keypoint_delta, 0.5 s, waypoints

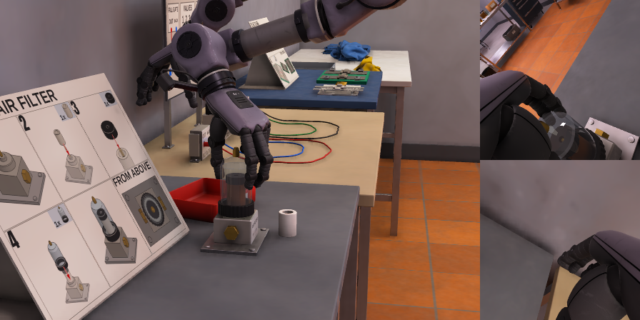R -151 237 1565, 0 100 0, -94 0 34, 96, tips 15 -12 123, 26 105 124, 5 106 125, -16 106 122, -40 102 103. L -6 299 1179, 0 100 0, -71 0 71, 60, tips 14 -9 124, 24 -84 125, 5 -84 125, -11 -41 62, -27 -38 57. Base. Camera 410, 0 23 97, 100 0 0

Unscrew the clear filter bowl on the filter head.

Rt500500500 L500500500566500529432501474t501500500i500500500m500500500r500501504l500500503 B500500500
